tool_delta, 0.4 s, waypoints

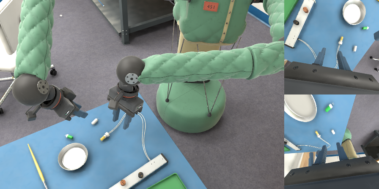R -207 649 469, 39 87 30, -65 3 76, 32. L -72 685 450, -20 96 -22, -77 -2 64, 38. Camera 773, 0 77 64, 100 0 0

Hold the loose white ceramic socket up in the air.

R544448498505491515500 L512545531497506511500
